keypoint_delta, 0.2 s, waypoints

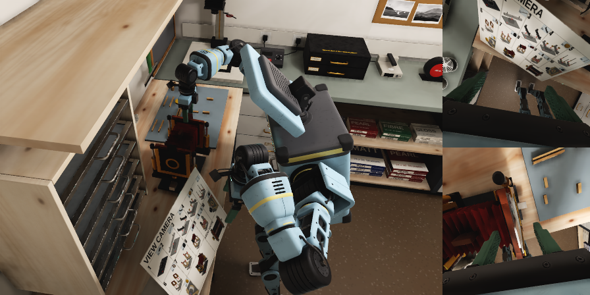R -119 905 1190, 0 100 0, 24 0 97, 62. L 48 822 637, -26 97 -1, -3 0 100, 110. Base. Camera 1175, 2 68 73, 100 -3 0

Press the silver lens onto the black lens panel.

R500495500500500500500500500 L500500500 B500500500
